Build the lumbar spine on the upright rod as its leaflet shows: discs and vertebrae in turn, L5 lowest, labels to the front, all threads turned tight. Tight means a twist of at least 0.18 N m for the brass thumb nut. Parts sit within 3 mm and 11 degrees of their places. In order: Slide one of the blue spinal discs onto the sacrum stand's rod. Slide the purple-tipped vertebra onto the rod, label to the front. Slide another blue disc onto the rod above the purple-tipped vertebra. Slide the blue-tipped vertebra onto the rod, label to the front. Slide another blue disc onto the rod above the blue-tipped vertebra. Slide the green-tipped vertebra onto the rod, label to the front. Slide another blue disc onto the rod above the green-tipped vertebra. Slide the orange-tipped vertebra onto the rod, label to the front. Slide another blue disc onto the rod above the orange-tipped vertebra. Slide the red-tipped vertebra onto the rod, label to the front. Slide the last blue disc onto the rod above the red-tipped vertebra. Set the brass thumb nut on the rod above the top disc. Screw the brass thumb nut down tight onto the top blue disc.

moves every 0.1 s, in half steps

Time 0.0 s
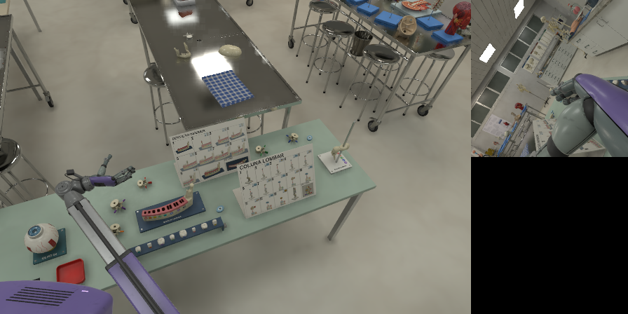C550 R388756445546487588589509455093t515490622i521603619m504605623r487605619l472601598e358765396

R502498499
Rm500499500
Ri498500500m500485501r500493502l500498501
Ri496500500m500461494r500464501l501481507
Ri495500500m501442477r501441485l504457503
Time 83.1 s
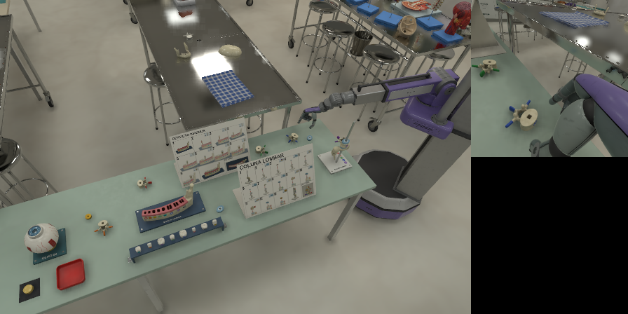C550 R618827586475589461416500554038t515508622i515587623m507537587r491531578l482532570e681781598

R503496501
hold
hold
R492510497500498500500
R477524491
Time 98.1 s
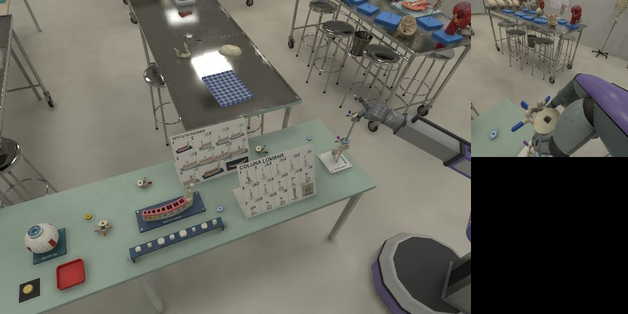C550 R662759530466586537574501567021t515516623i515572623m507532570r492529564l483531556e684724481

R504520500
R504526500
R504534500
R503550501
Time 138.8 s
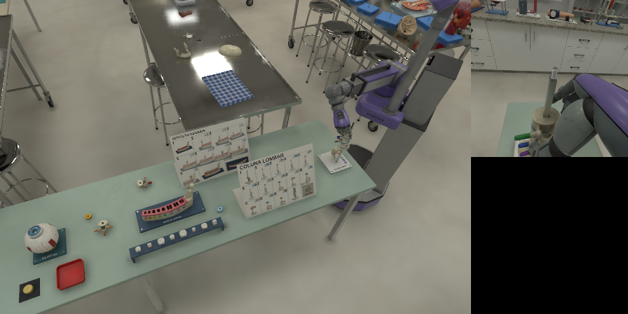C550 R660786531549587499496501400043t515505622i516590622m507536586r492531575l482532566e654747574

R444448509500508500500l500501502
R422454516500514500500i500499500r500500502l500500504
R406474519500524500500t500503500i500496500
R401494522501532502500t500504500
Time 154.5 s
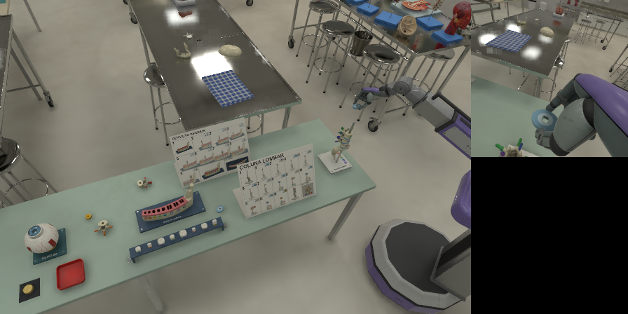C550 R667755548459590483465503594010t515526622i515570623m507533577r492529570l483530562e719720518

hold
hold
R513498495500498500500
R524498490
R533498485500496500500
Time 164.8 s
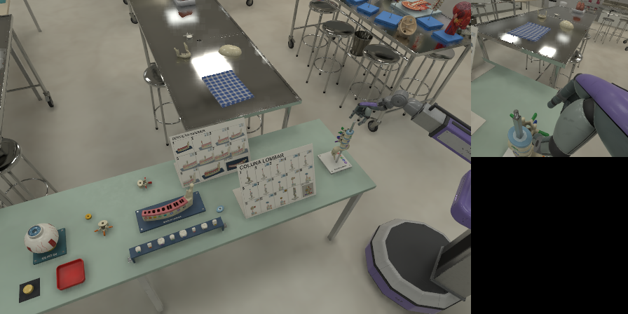C550 R667772541462588473450505587029t515515622i515581623m507536587r491531578l482532570e723734518

R434492559503482501500t500490500i500510499
R415504526i500506499
R398516490
R389522470503502501500
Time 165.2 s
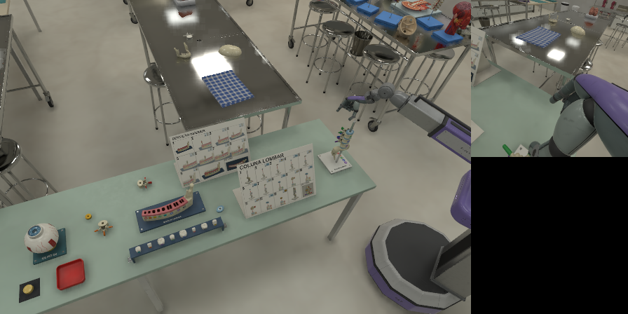C550 R652772549464589470443504582043t515505622i515590622m507536587r491531578l482532570e708734528

R388524462503504501500
R394522461503506501500
R418516468
R445510477
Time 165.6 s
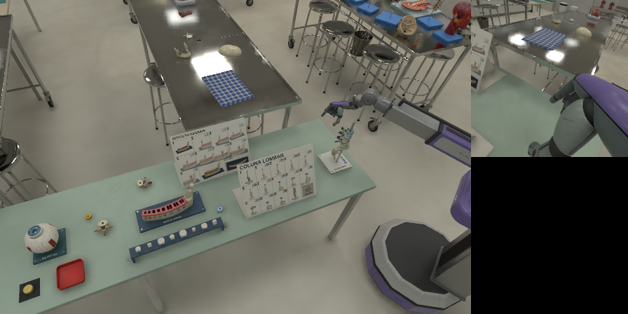C550 R632777542464589473445504584043t515505622i515590622m507536587r491531578l482532570e690737522

R474504489
R493500495
hold
hold
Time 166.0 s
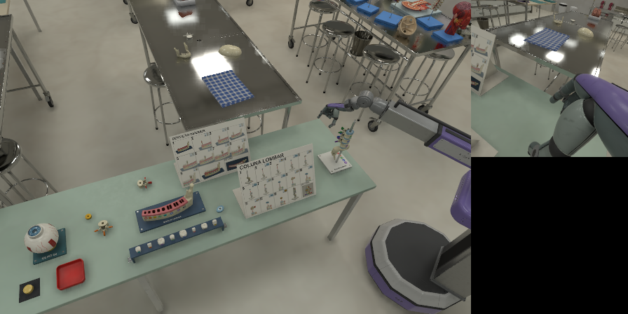C550 R628778541463589473445503584043t515505622i515590622m507536587r491531578l482532570e686738521

hold
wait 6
B502503500
B504507500
B507511500
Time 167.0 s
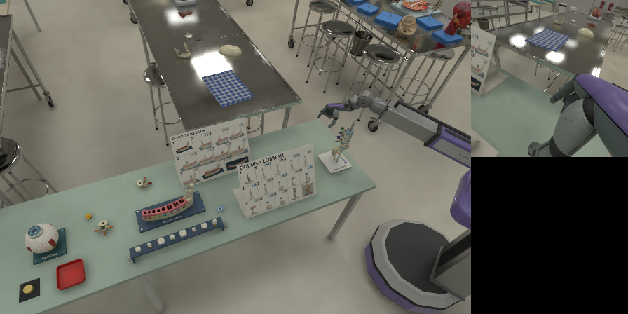C550 R627777540463589473445503584043t515505622i515590622m507536587r491531578l482532570e685738520

B509515501
B512518501
B514522501
B517526500
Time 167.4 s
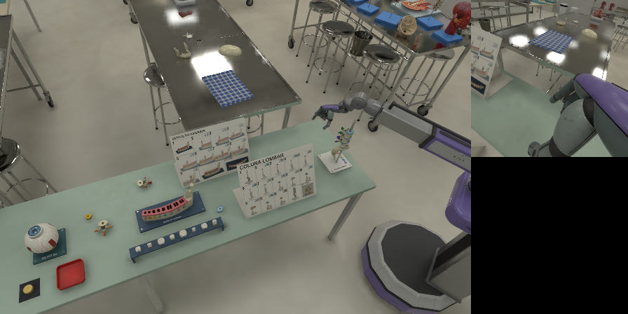C550 R619777537463589473445503584043t515505622i515590622m507536587r491531578l482532570e677738517

B519531501
B521534501
B523538501
B525540501
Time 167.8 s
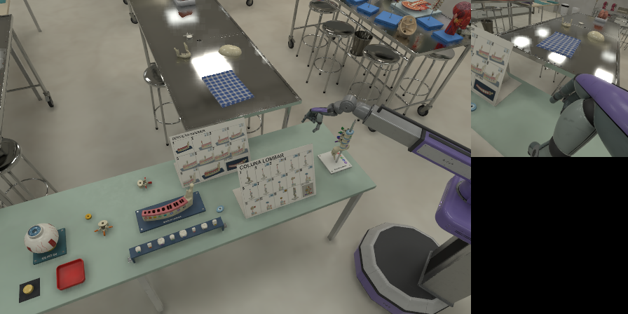C550 R603778531463589473445503583043t515505622i515590622m507536587r491531578l482532570e661738511

B528543501
B530547501
B531550502
B533553502
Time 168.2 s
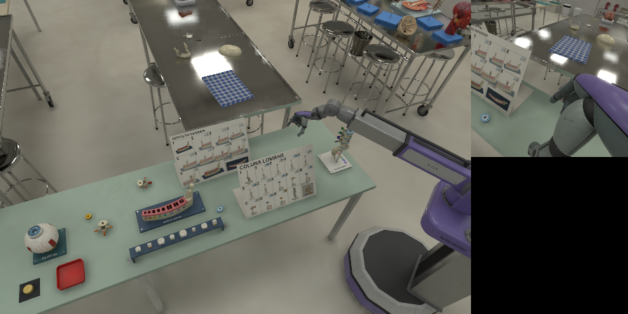C550 R582778522463589472445503583043t515505622i515590622m507536587r491531578l482532570e640738503

B534554501
B536556501
B537559502
B539562502
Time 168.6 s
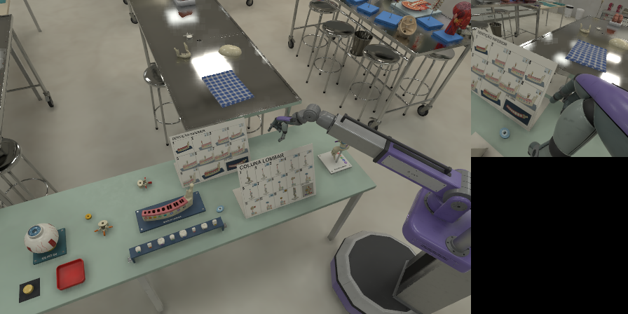C550 R555777512463589472444503583043t515505622i515590622m507536587r491531578l482532570e614738493

B539562502
B540563502
B541565502
B541566502
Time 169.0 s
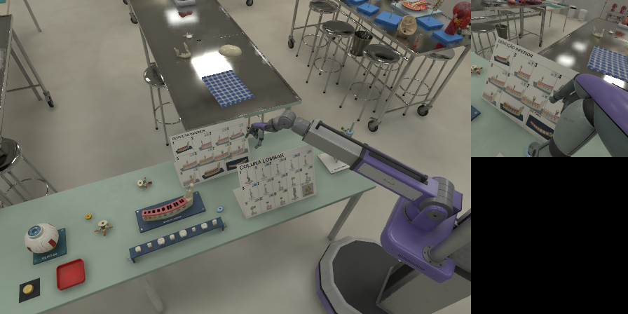C550 R526778500464589472444503583043t515505622i515590622m507536587r491531578l482532570e584738481

B542568502
B542568502
B542566502
B542566502
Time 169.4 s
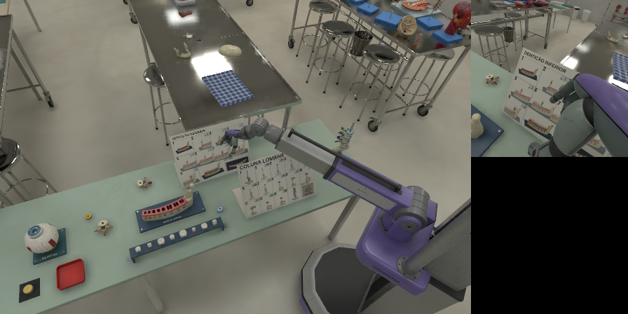C550 R498778488464589472443503582043t515505622i515590622m507536587r491531578l482532570e553738468

B542566502
B541566501
B541565501
B540563502
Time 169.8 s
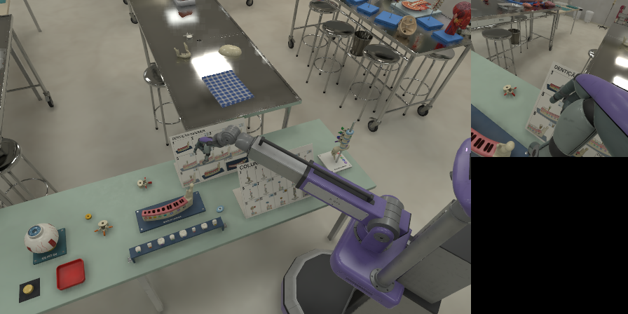C550 R464778474464589472443503582043t515505622i515590622m507536587r491531578l482532570e523738456

B540563502
B538561502
B537559502
B536557502
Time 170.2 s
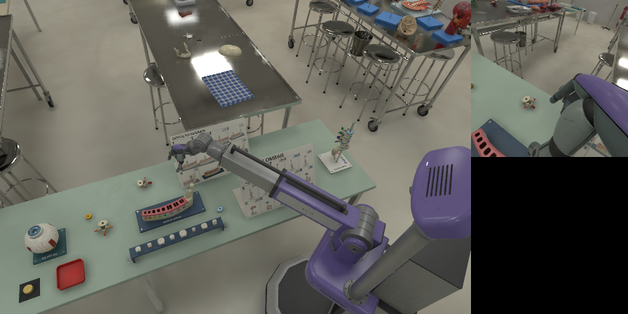C550 R435778462464589472443503582043t515505622i515590622m507536587r491531578l482532570e494738444

B535556501
B533552501
B532550501
B530547502
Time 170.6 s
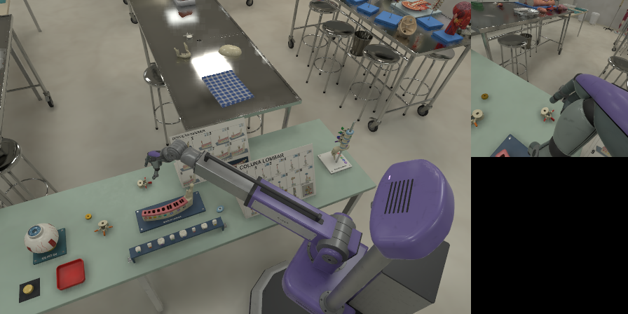C550 R411778451464589472442503582043t515505622i515590622m507536587r491531578l482532570e470738434

B528545502
B526541501
B524538501
B521534501
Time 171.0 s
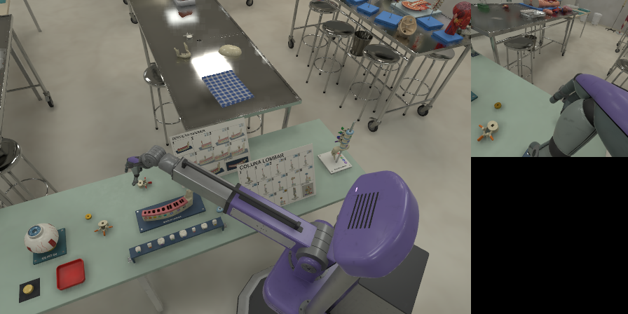C550 R391778443464589471442503581043t515505622i515590622m507536587r491531578l482532570e450738426

B519531501
B517527501
B515523501
B512519500
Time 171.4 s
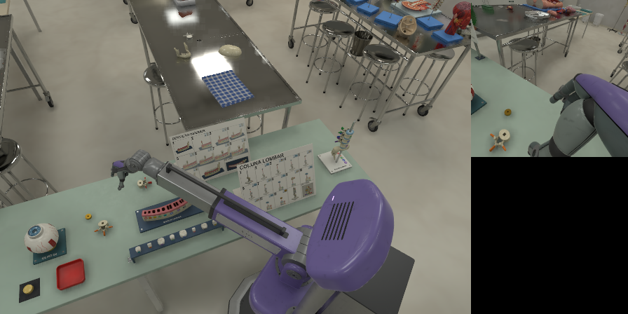C550 R379778437465589471442503581043t515505622i515590622m507536587r491531578l482532570e438738420

B509515500
B507511500
B505507500
hold
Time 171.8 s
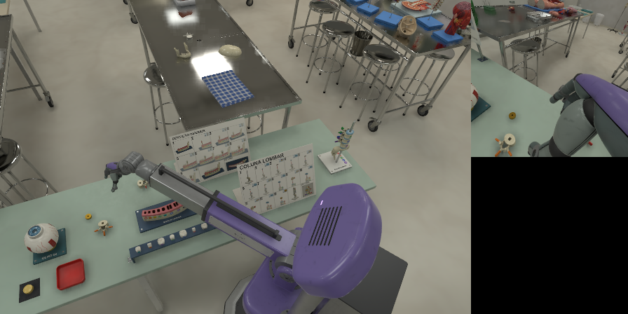C550 R373778435465589471442503581043t515505622i515590622m507536587r491531578l482532570e432738418

hold
hold
hold
hold
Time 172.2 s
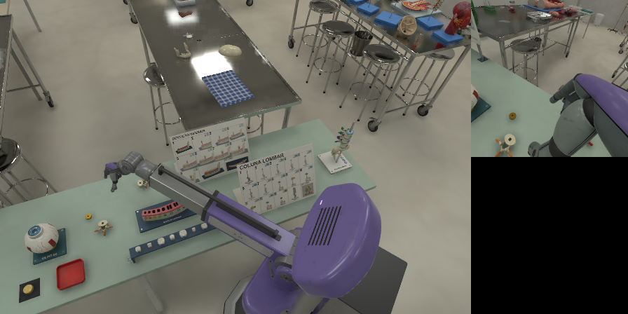C550 R373778435464589471442503581043t515505622i515590622m507536587r491531578l482532570e432738418

hold
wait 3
R500510500
R498528501500498500500
R491560500502496499500
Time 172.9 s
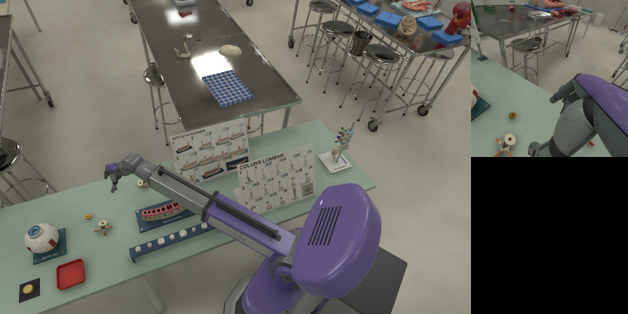C550 R372780435465589471441503581043t515505622i515590622m507536587r491531578l482532570e431740418

R487584500503494501500
R484604499503494501500
R484610499503494501500
R484612499503494501500
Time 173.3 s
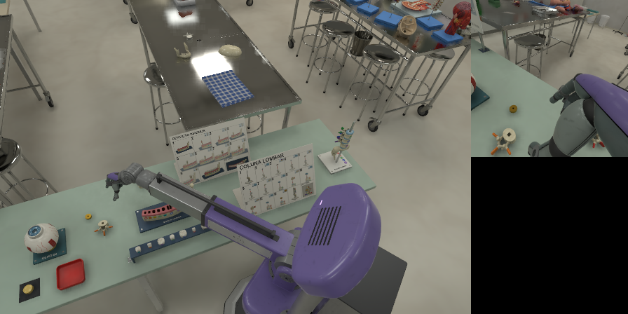C550 R369798435466589471438502579043t515505622i515590622m507536587r491531578l482532570e429756418

R482614500503494501500
R483610502503494501500
R485600501503494501500
R491578500
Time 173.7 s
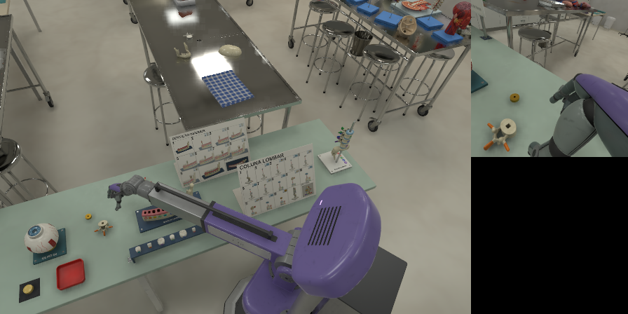C550 R365820435467590471435500576043t515505622i515590622m507536587r491531578l482532570e425775420

R495550498500496500500
R498522501
hold
hold
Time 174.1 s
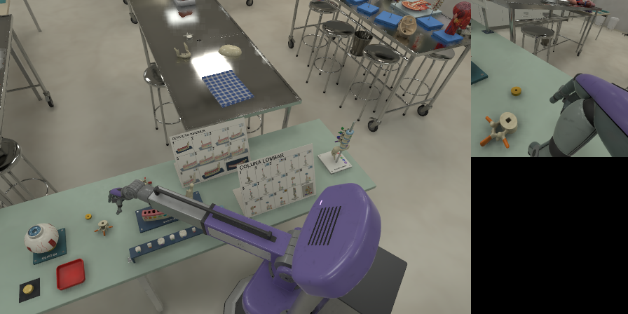C550 R364827435468590471433500575043t515505622i515590622m507536587r491531578l482532570e424781420

hold
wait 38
R495504494
R485514483501498502500
R468530469501496502500
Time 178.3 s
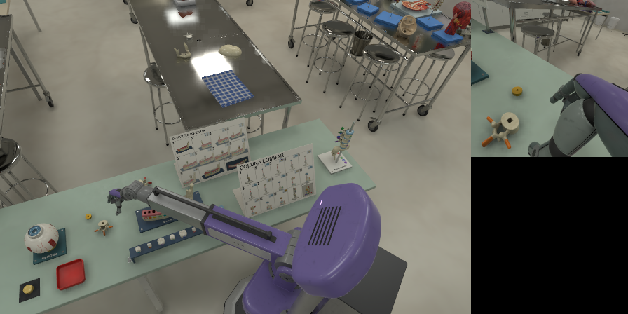C550 R363828434467590471433500574043t515505622i515590622m507536587r491531578l482532570e423782419

R455542458500494500500
R447554451500494500500
R449558450500494500500
R463554463
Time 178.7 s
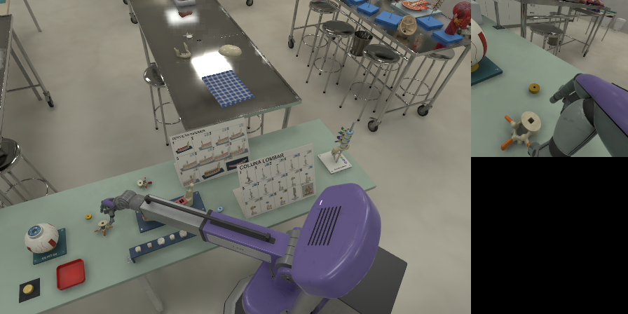C550 R353838425469590470430500572043t515505622i515590622m507536587r491531578l482532570e414790413

R475548474
R490538489
R497528495
R502516499
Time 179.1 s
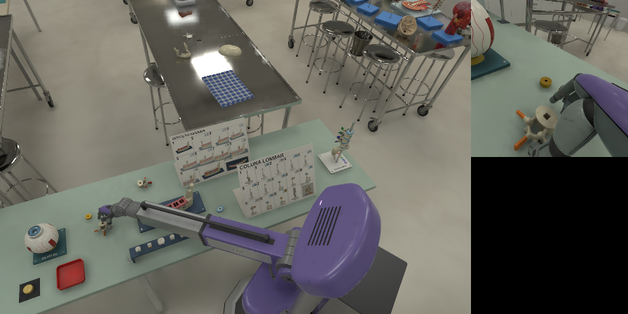C550 R349846422469590469430500571043t515505622i515590622m507536587r491531578l482532570e410798411

R503506501
R503500501
hold
hold
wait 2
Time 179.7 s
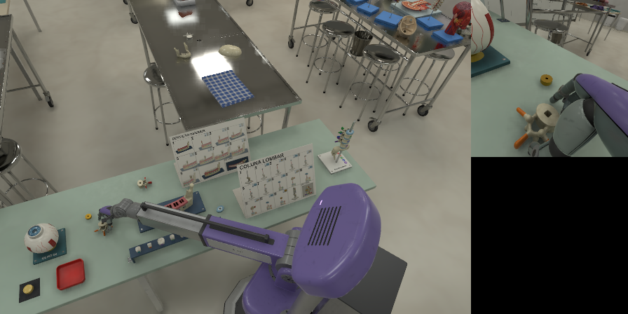C550 R349848422469590469430500571043t515505622i515590622m507536587r491531578l482532570e410799411

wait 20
Rt500501500i500491501
Rt500504500i500487501
Rt500505500i500487501
hold
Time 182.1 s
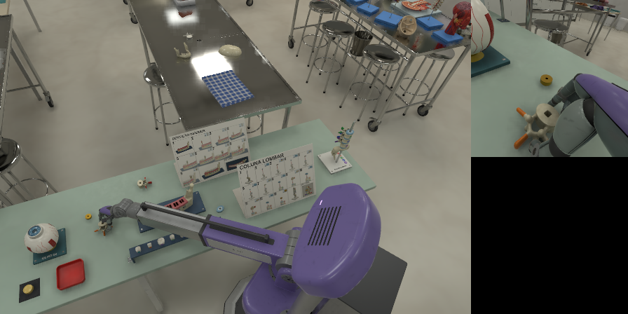C550 R349848422469590469430500571035t515508622i515579623m507536587r491531578l482532570e410799411

Ri500495500
Ri500495500
Rt500499500i500498500
Rt500507499i501491499m500499499r500500498l500500499
Rt501516499i502483498m500498496r500499496l501499496
Rt501521497i502478496l502499496
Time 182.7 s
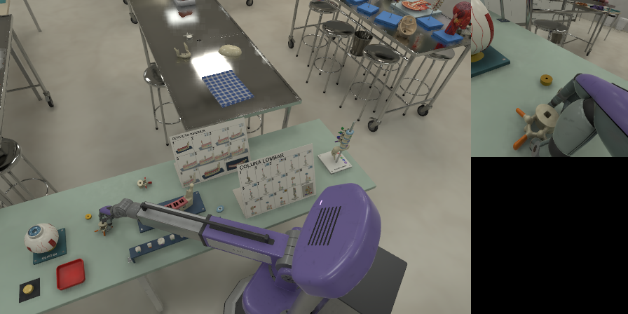C550 R349848422469590469430500571029t515511622i515575623m507536586r491531577l482532569e410799411

Rm500498496r500499496l502500496
Rt501523495i503474495m500498496r500499496l502500496
Rm500498496r500499496l501499496
Rm500499496r500499496l501499496
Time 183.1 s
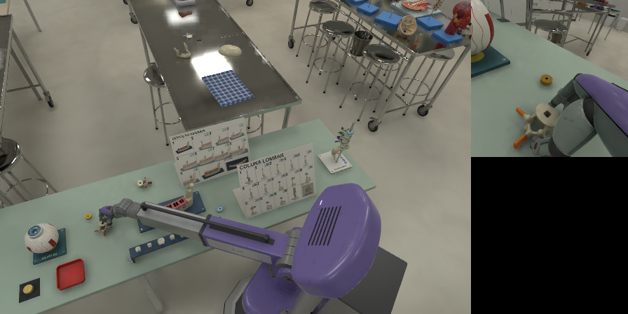C550 R350848422469590469430500571027t516512622i515575623m507533580r492530573l483531563e410799411

Rm500499496r500499496l501499496
Rm500499496r500499496
R503496501m500499496r500499496l500500497
R503488501m500499496r500499496
R504476500
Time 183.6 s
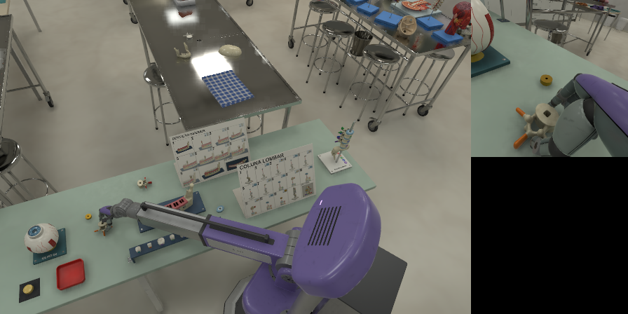C550 R350847422469590469430500571026t516512622i515575623m507532575r492528568l484530559e410799411

R511456503500502500500m500500497r500500496l500501499
R524442508500508500500
R549436517500518500500
R575438527500528500500m500501498r500501498
